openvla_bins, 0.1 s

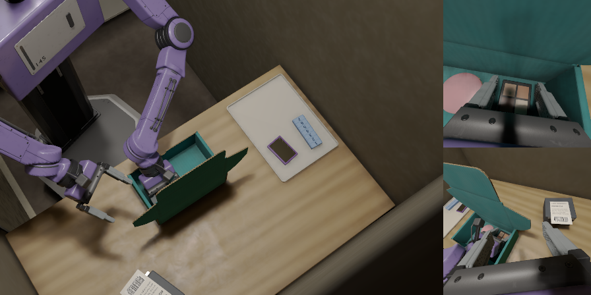R -258 129 1316, 72 48 50, -35 87 -34, 94. L -142 160 1539, 37 79 50, -82 53 -23, 71. Base. Camera 1527, 4 -35 -94

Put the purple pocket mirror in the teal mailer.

128 128 128 128 128 128 255 128 128 128 128 128 128 194 128 128 128
